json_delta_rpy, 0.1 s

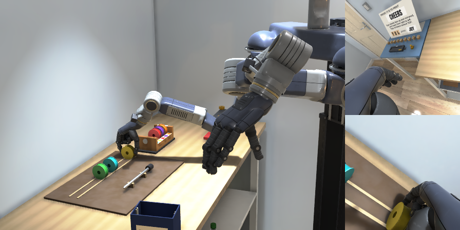R 486 -545 44, 0 0 -100, 68 -74 0, 32, tips 15 14 124, 15 79 125, 6 44 72, -10 40 64, -21 40 57. L 533 360 339, 0 0 -100, -100 0 0, 96, tips 15 12 123, 21 -106 124, 4 -106 125, -13 -107 122, -28 -104 102. Base. Camera 963 1092 682, -37 -89 -28, -92 39 -3

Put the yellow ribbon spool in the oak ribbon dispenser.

{"right": {"position": {"x": 0.0, "y": -0.1, "z": 8.7}, "grip": 0.18, "thumb": {"thumb_x": 0.1, "thumb_y": 1.1, "thumb_z": -0.6}, "index": {"index_x": 0.4, "index_y": -1.1, "index_z": -0.6}, "middle": {"middle_x": 0.0, "middle_y": 0.1, "middle_z": -1.7}, "ring": {"ring_x": 0.0, "ring_y": 0.1, "ring_z": -1.3}}}
